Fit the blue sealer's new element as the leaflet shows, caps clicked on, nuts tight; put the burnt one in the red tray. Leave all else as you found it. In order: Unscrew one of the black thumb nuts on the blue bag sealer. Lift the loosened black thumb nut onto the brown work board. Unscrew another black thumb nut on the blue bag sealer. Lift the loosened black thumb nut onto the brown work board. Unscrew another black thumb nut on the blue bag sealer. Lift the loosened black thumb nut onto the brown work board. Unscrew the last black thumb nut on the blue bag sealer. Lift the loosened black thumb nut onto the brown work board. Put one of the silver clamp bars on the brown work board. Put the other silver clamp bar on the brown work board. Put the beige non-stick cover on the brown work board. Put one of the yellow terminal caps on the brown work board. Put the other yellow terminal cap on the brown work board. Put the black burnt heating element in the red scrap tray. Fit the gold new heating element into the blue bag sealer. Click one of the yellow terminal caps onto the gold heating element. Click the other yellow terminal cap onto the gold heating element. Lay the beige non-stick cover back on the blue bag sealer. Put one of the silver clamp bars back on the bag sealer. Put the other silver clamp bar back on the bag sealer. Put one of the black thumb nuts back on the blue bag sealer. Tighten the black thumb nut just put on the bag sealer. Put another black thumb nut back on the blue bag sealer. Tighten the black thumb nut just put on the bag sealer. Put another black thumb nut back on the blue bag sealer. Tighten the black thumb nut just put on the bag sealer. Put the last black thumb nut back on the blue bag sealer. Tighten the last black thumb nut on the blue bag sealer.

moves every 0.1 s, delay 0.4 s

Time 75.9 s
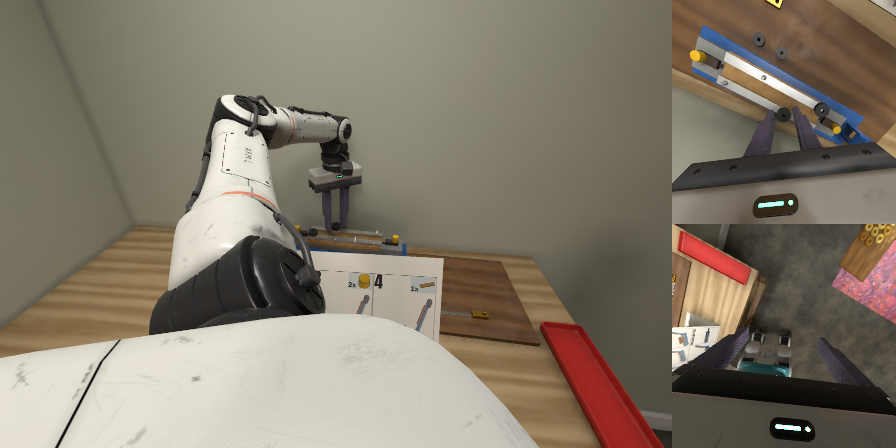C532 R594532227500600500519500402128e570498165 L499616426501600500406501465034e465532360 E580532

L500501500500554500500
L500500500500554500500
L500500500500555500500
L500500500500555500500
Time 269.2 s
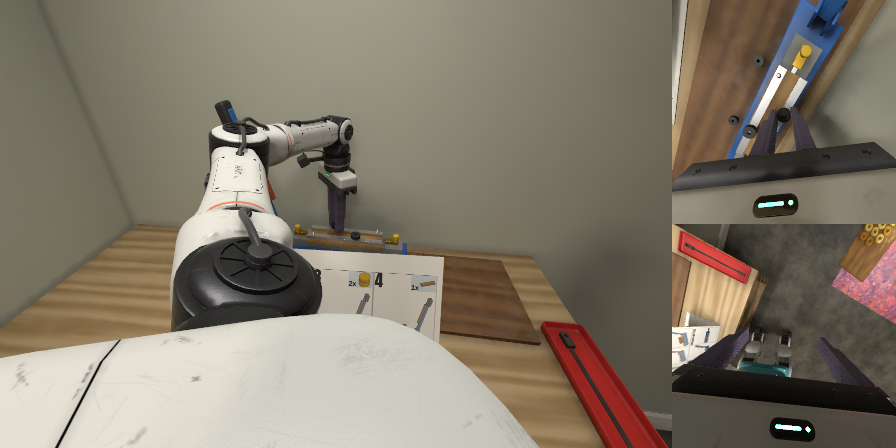C532 R594531227500600500519500402128e571499165 L500616426500600500472500596025e463541361 E580532

L500499501500547500500
L500500500500489500500
hold
hold
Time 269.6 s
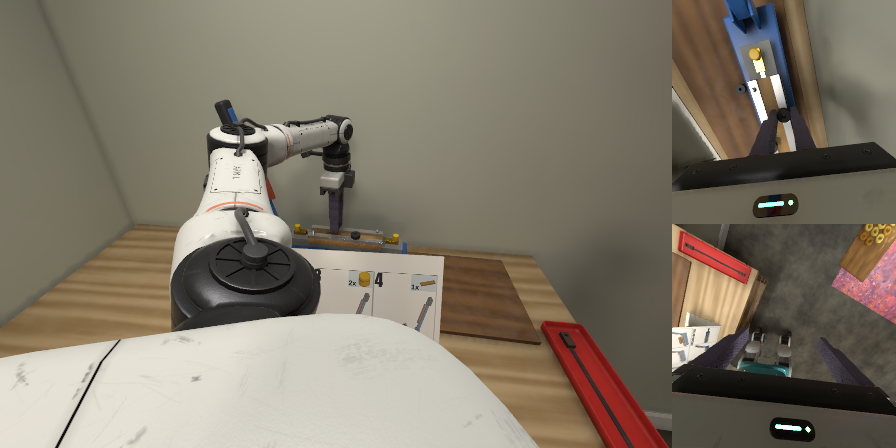C532 R594531227500600500519500402128e570498165 L500616426500600500544500590025e463542360 E580532

hold
hold
L500500500500520500500
L500500500500536500500
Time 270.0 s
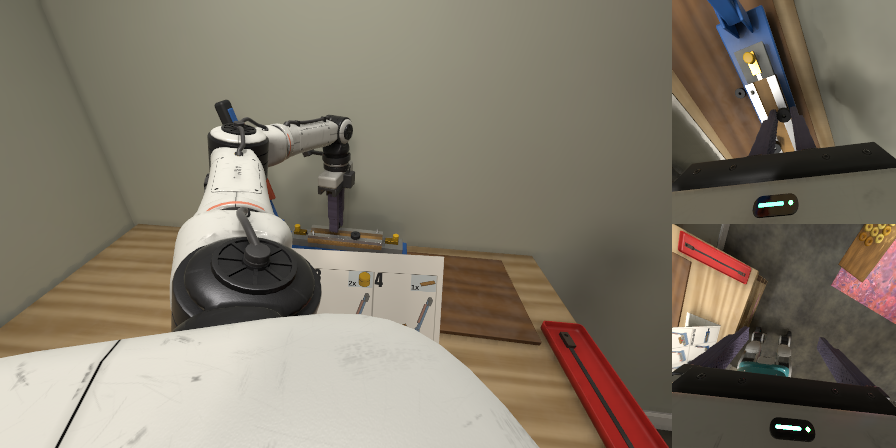C532 R594531227500600500519500402128e570498165 L500616426500600500535500594025e463541360 E580532

L500500500500527500500
hold
hold
hold
L500500501501500500517
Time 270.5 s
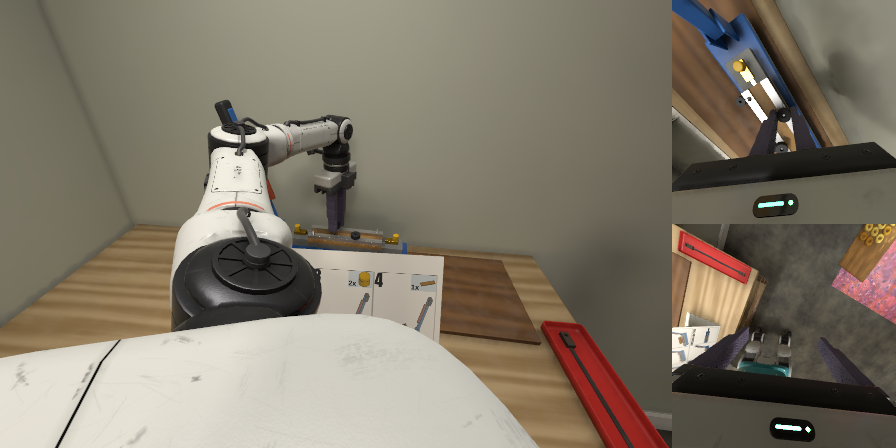C532 R594531227500600500519500402128e570498165 L500616426500600500559500581025e463541360 E580532

hold
hold
hold
L500500500500500500500
hold
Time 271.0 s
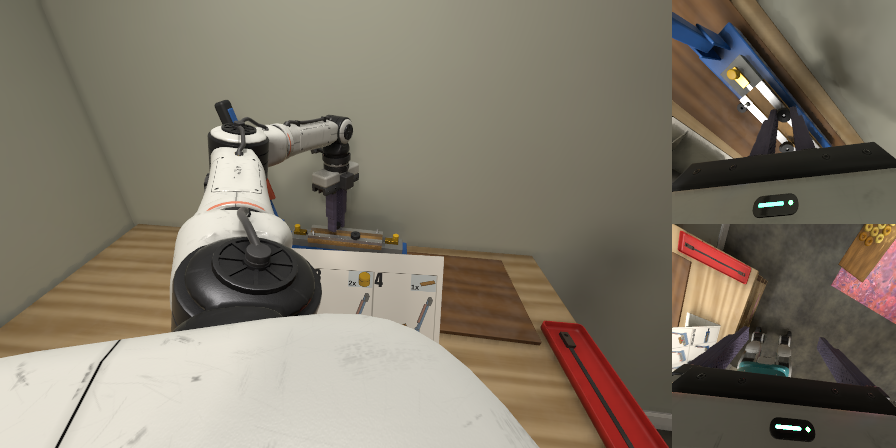C532 R594531227500600500519500402128e570498165 L500616426500600500566500576023e463541360 E580532

hold
hold
L500491500500495500500
L498481498500488500500
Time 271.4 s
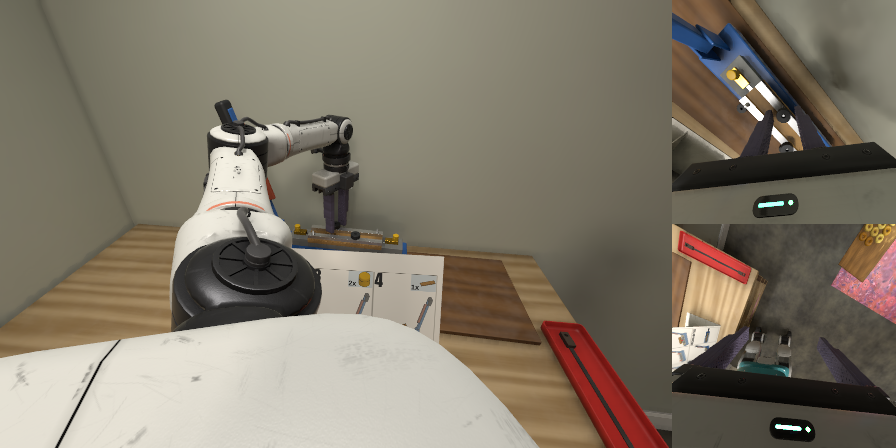C532 R594531227500600500519500402128e570498165 L500616426500600500566500576040e463541360 E580532

L492478491500473500500
L485480483500459500500e473495490
L478490476500452500500e465493485
L475502471499449499500e462494482
L475512471499448499500
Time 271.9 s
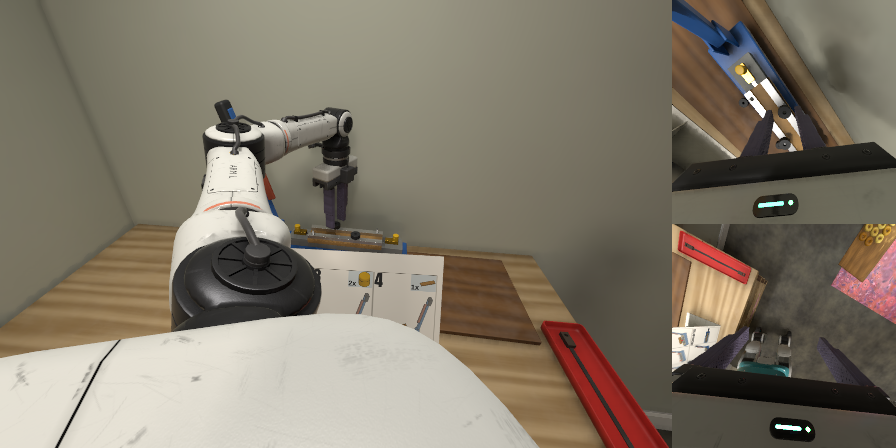C532 R594531227500600500519500402128e570498165 L499610425500600500554500584040e462541360 E580532

L478519473499448499500
L482527478499448500500
L487533484499448500500
L492536490499451500500
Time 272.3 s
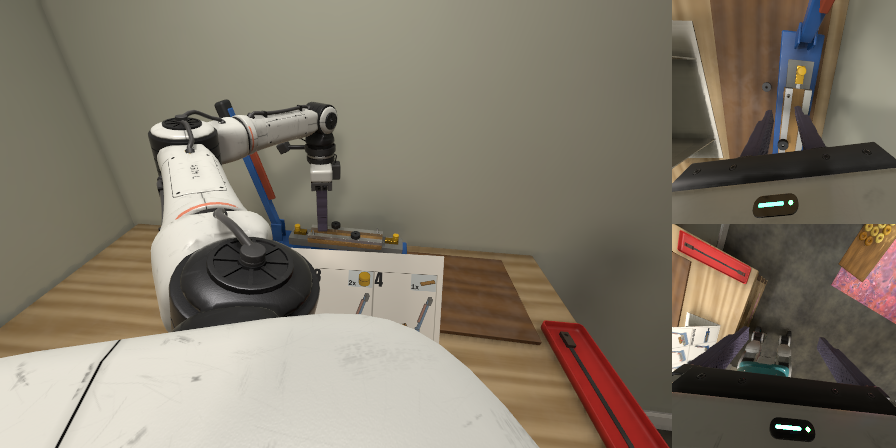C532 R594531227500600500519500402128e570498165 L488609412500600501473499596040e443538351 E580532

L496534495499455499500e501504501
L499527498500465499500e501506501
L500518499500477500500
L500508500500489500500
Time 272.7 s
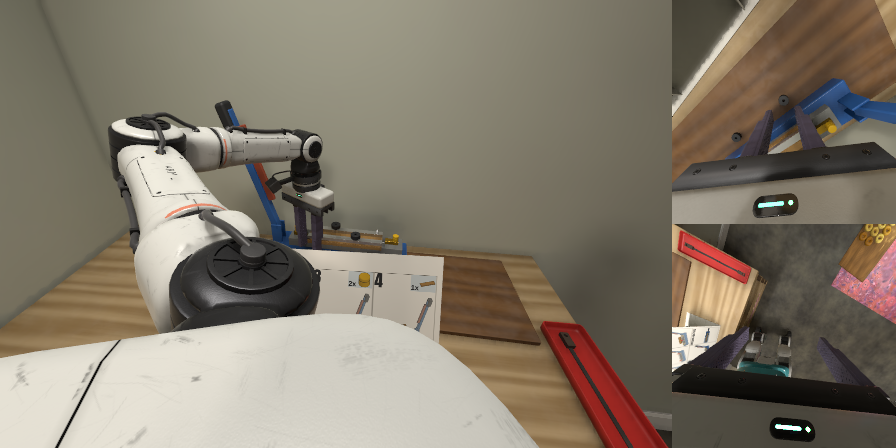C532 R594531227500600500519500402128e570498165 L482621405500600501418499557040e438536347 E580532

L499502500500496500500
L499500500
hold
hold
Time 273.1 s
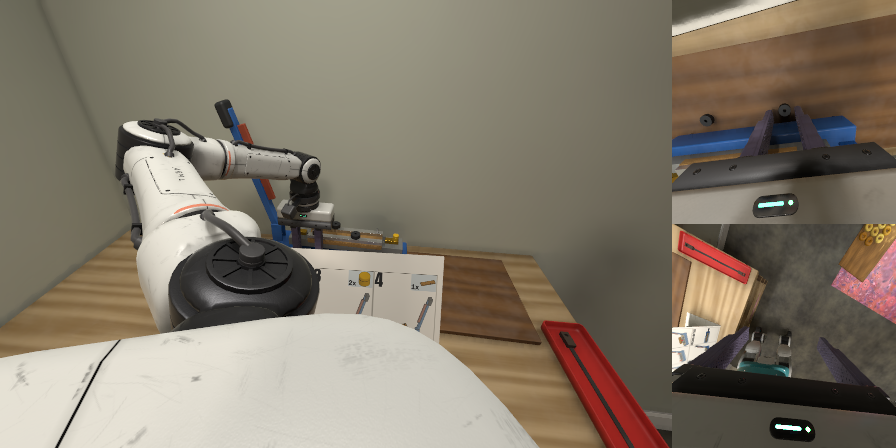C532 R594531227500600500519500402128e570498165 L482631404500600500401500514040e438538348 E580532

L500508500500501500500
L499516501
L500519501
L500517500
L500509500
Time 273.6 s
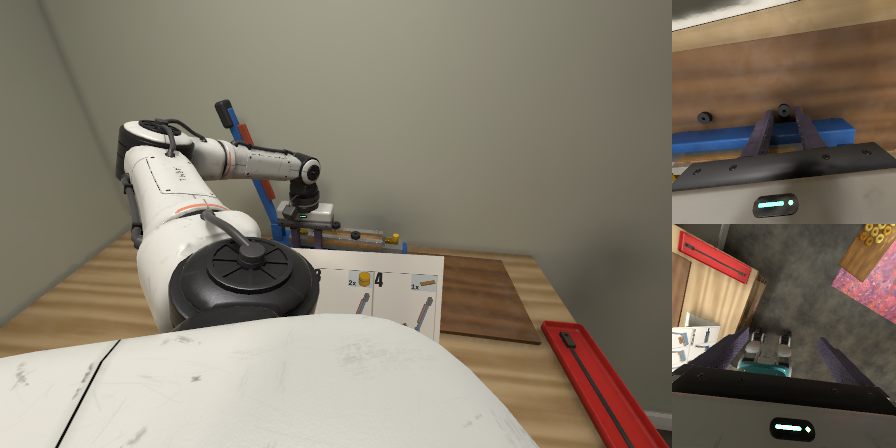C532 R594531227500600500519500402128e570498165 L482631404500600500401500513040e439538348 E580532

L500502500
hold
L500500500500501500473
hold
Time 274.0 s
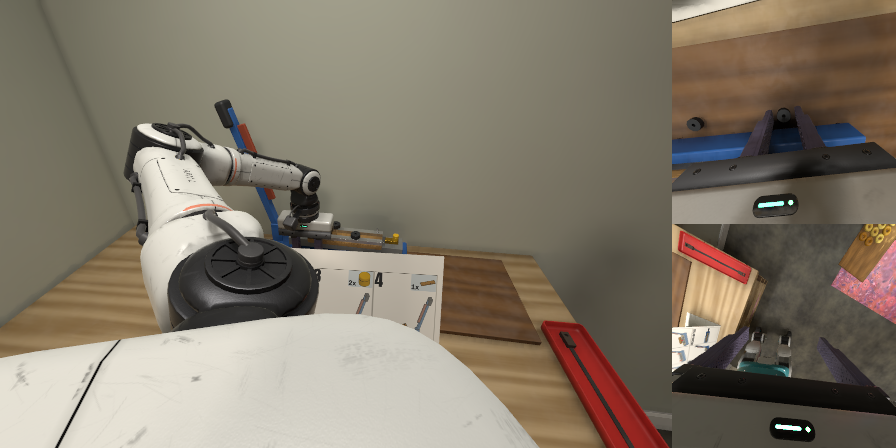C532 R594531227500600500519500402128e570498165 L481638404500600500401500513040e441539350 E580532

hold
hold
hold
hold
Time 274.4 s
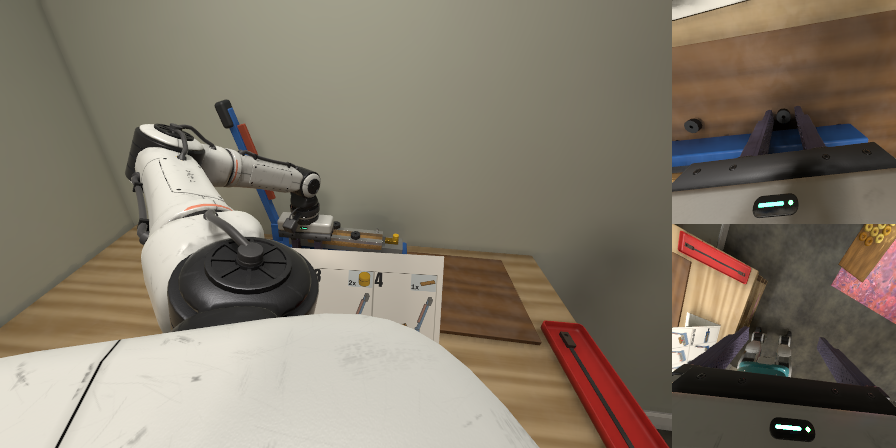C532 R594531227500600500519500402128e570498165 L481639405500600500401500514040e441539350 E580532

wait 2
L500493500500492500500
L500485500500481500500
L499478500500468500500
L500474500500457500500e494494495
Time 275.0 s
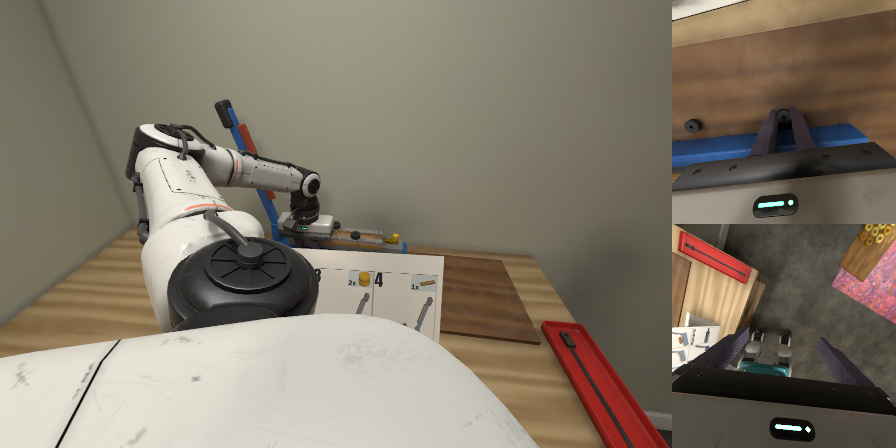C532 R594531227500600500519500402128e570498165 L481639405500600500401500514024e441539350 E580532

L500471500499450500500
L500470502499448500500
L501471505500447500500
L502473509500447500500
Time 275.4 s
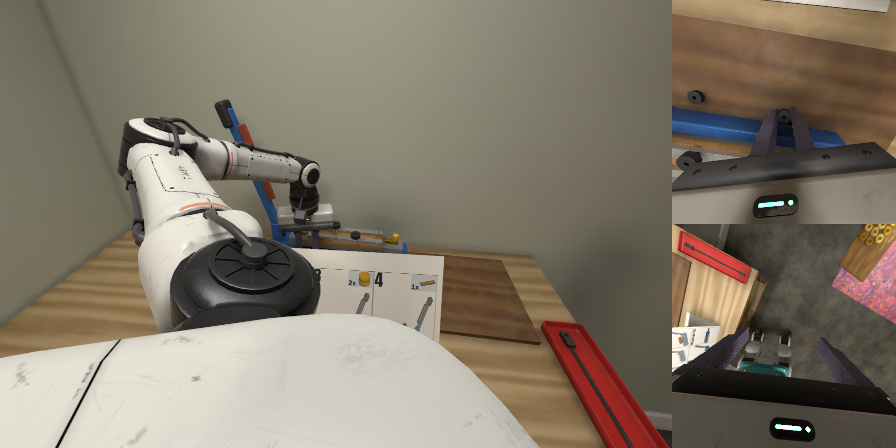C532 R594531227500600500519500402128e570498165 L481630405500600501405500468024e439536348 E580532

L503475514500447500500e507498505
L505477518500448500500
L505479520501448500500
L504483520501450500500
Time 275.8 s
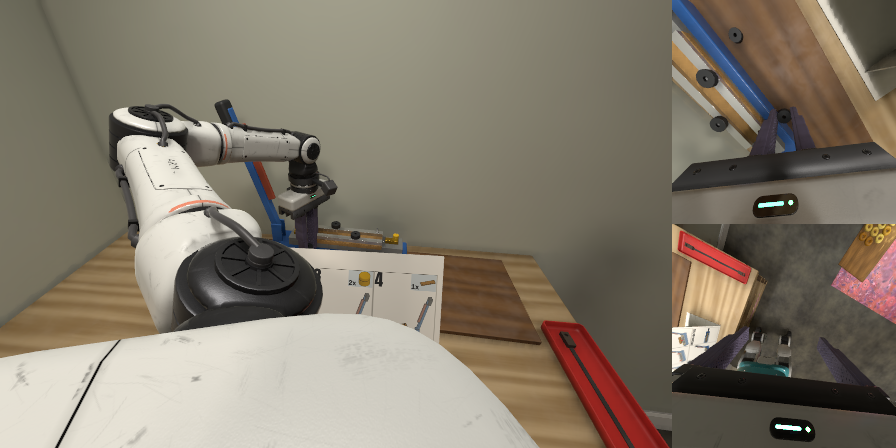C532 R594531227500600500519500402128e570498165 L482618406500600500449500414024e438533347 E580532

L503492517500459500500
L503502512500469500500
L502508506501483500500
L500509501501494500500
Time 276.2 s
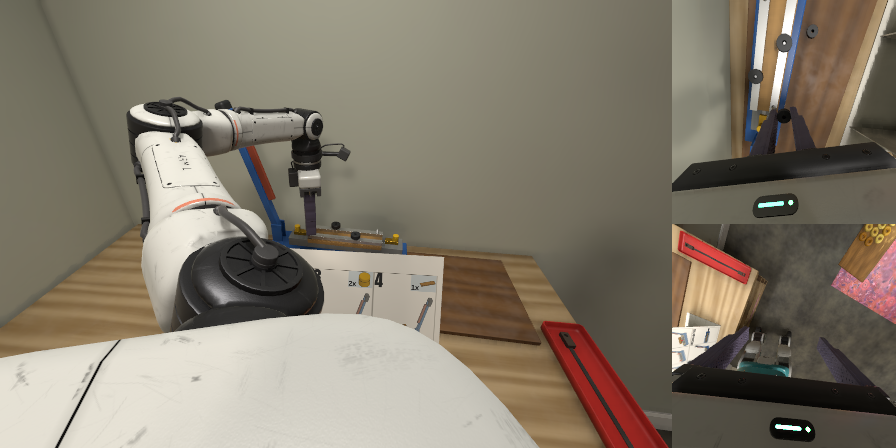C532 R594531227500600500519500402128e570498165 L483609414500600500526500403024e443532350 E580532

L500505500
hold
hold
hold
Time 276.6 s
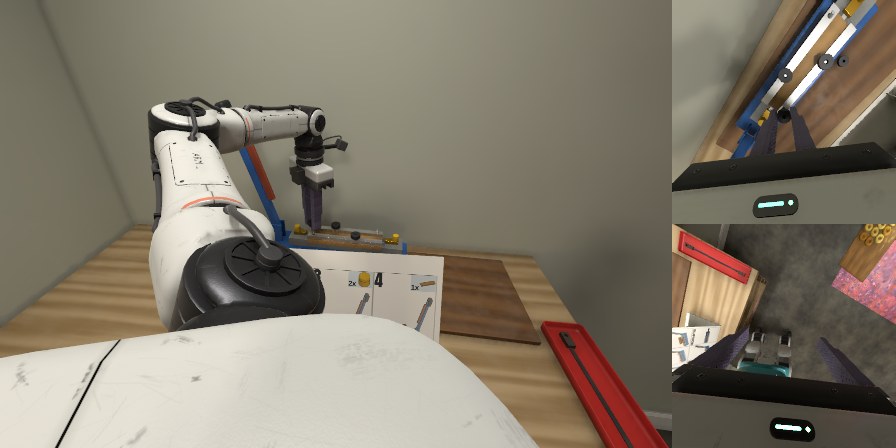C532 R594531227500600500519500402128e570498165 L484610418500600500561500421024e448533353 E580532

hold
L500501500
L500502501
L501503501
L501504500
L500504500
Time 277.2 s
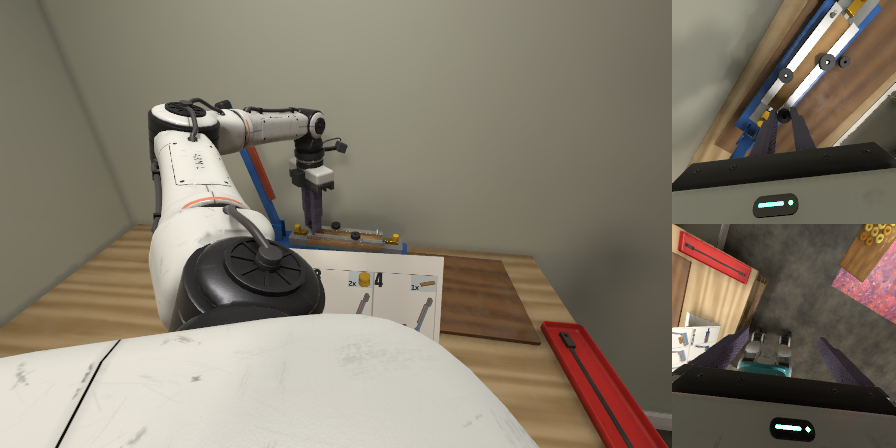C532 R594531227500600500519500402128e570498165 L484611418500600500561500421024e448533353 E580532

L500504500
L500504500
L500504500
L500506500
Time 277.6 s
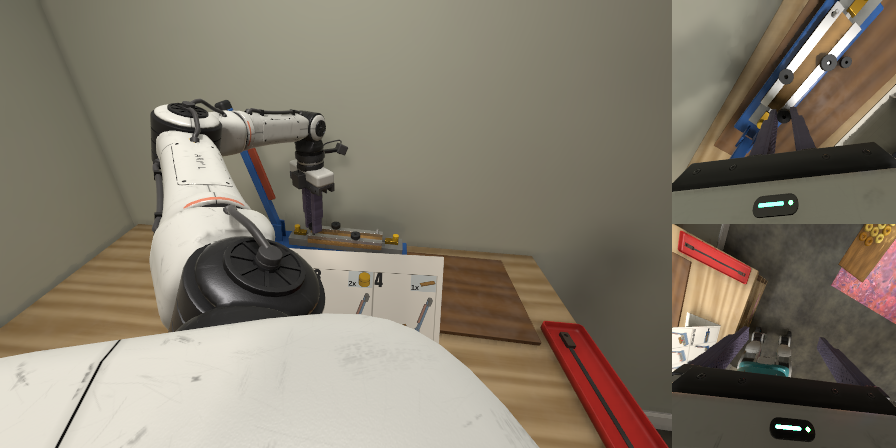C532 R594531227500600500519500402128e570498165 L485612419500600500561500421024e448533354 E580532

L500508500
L500501501
L500501500
hold
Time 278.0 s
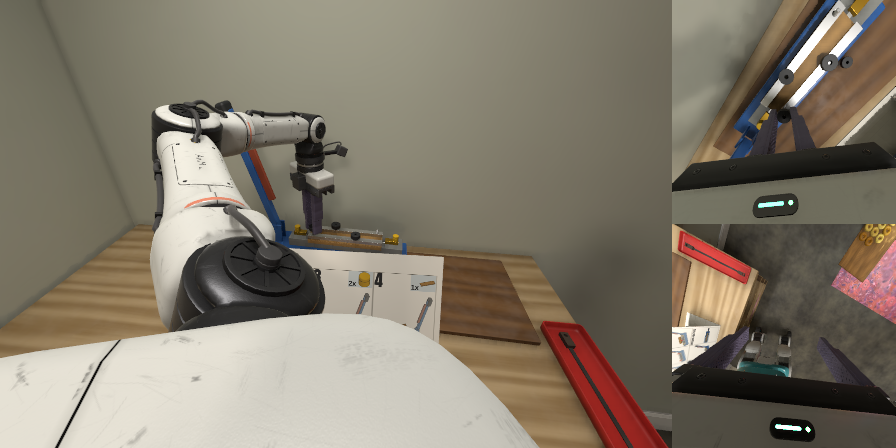C532 R594531227500600500519500402128e570498165 L485613419500600501561500421024e448534354 E580532

hold
hold
hold
L499498500499501501500
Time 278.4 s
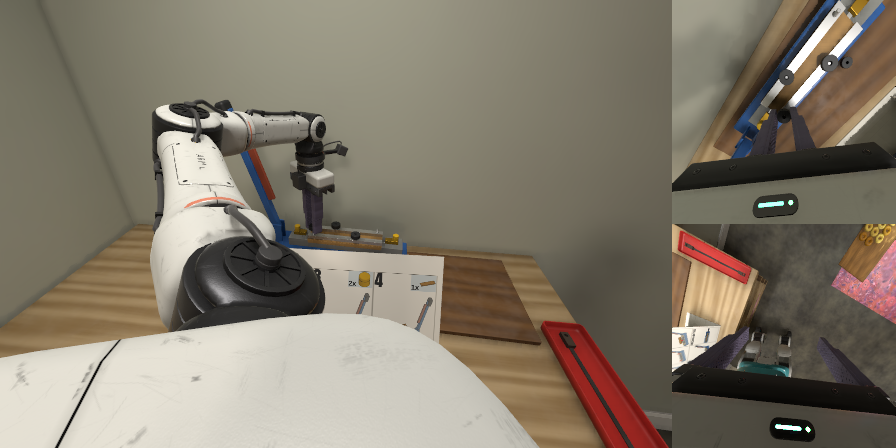C532 R594531227500600500519500402128e570498165 L485613419500600500561500421024e448533354 E580532

L499496500
hold
L500498500
hold
hold
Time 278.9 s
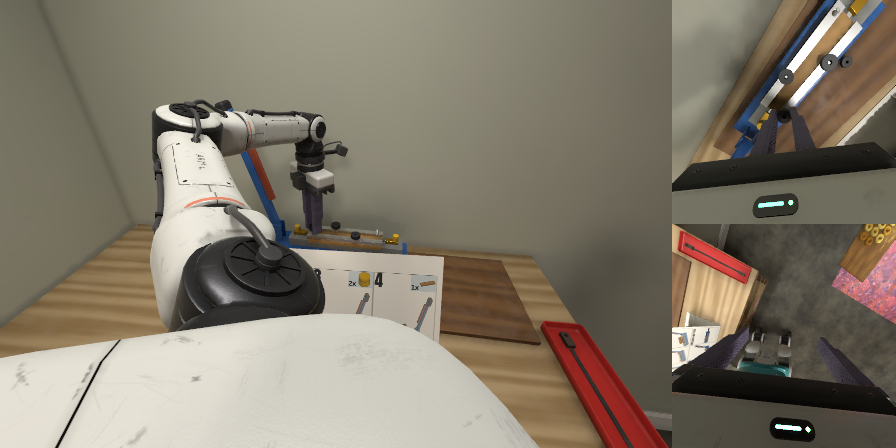C532 R594531227500600500519500402128e570498165 L484612419500600500560500420024e449533354 E580532

hold
L499500500500499500500
hold
hold
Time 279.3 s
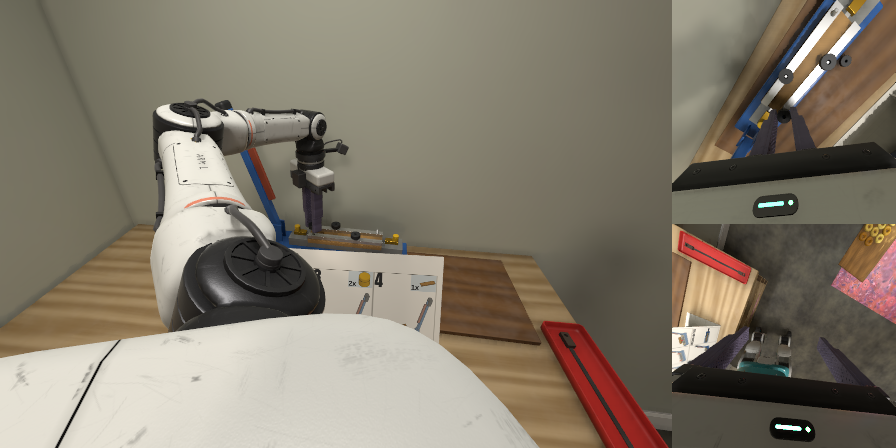C532 R594531227500600500519500402128e570498165 L484611419499600500560500420024e449533354 E580532

L500502499
L500504499
L500504500
L500504500
L500505500
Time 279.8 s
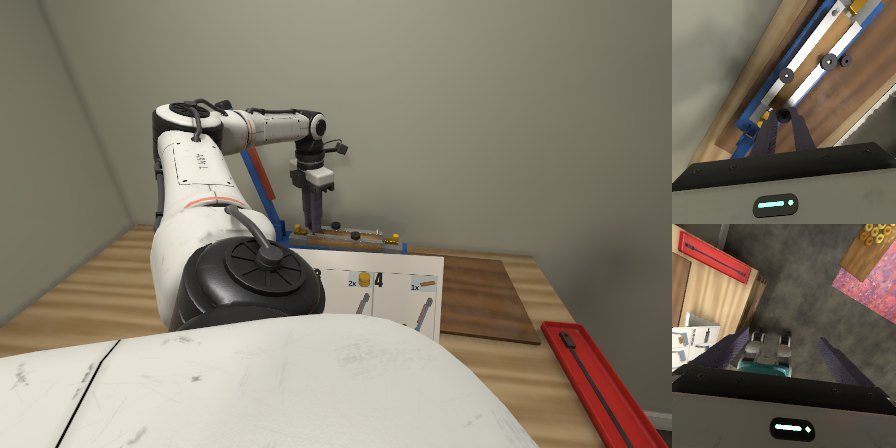C532 R594531227500600500519500402128e570498165 L484611419499600500561500421024e448533354 E580532

L500505500
L500504500
L500503500
hold
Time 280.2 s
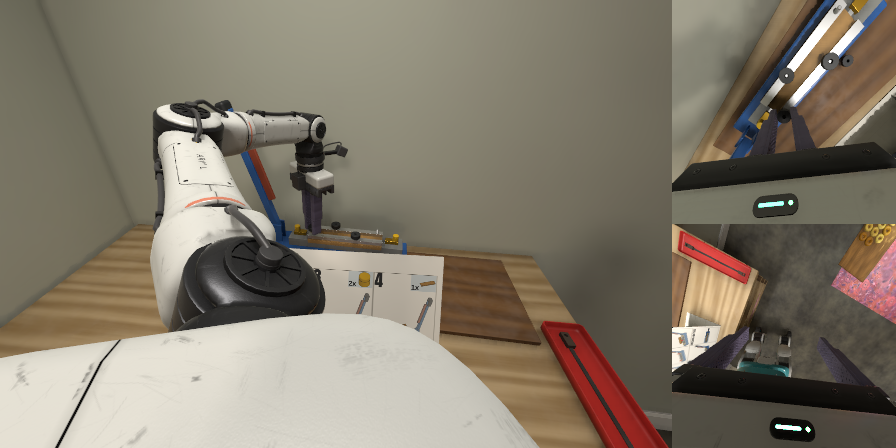C532 R594531227500600500519500402128e570498165 L484613418499600500561500421024e448533354 E580532

hold
L500501500500524500500
L500501500500549500500
L500501500500557500500
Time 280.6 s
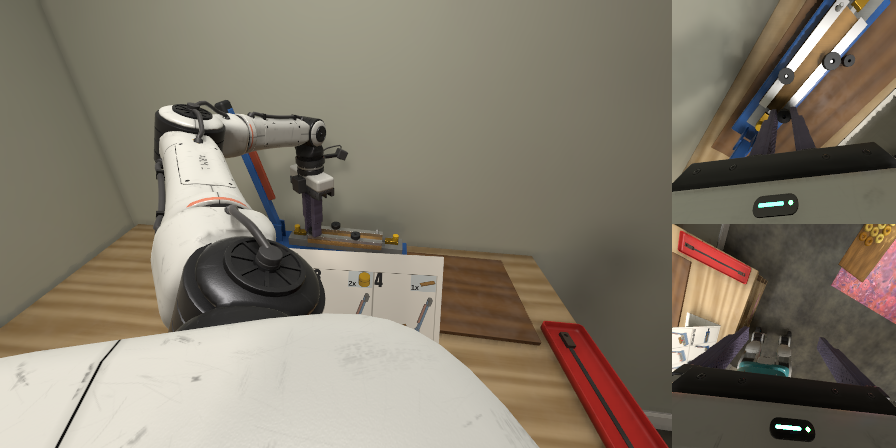C532 R594531227500600500519500402128e570498165 L484615418500600500561500421024e449534354 E580532

L500501500500558500500
L500501500500558500500
L500501501500558500500
L500501501499558500500
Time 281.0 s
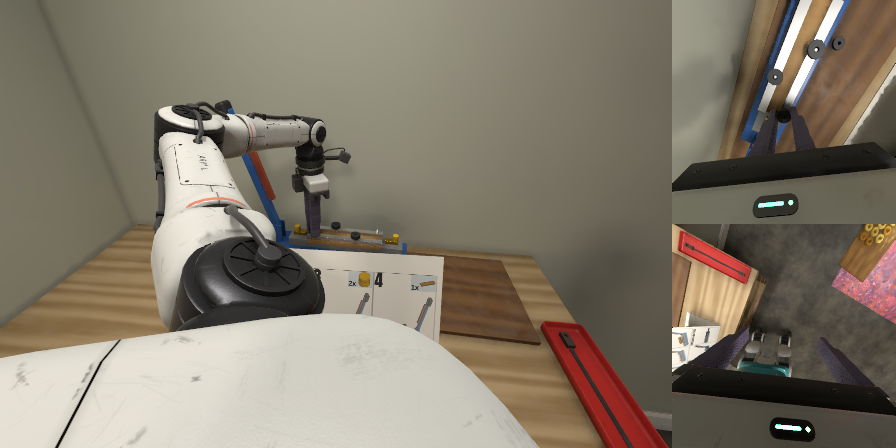C532 R594531227500600500519500402128e570498165 L484615418499600500518500402024e448534354 E580532

L500501501499558500500
L500501501500558500500e499507501
L500501501500558500500
L500501501500558500500
